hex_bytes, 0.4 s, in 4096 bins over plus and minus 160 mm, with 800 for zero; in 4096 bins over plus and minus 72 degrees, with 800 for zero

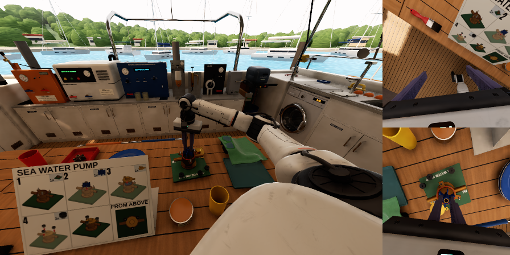R -16 460 513, 0 100 0, -96 0 28, 23. L -468 285 0, 0 100 0, 69 0 72, 128. Base. Head -46 33. Camera 595, 0 54 84, 100 0 0

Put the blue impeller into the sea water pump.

8007FF897800800800FFF800800800800800800000800800800800800
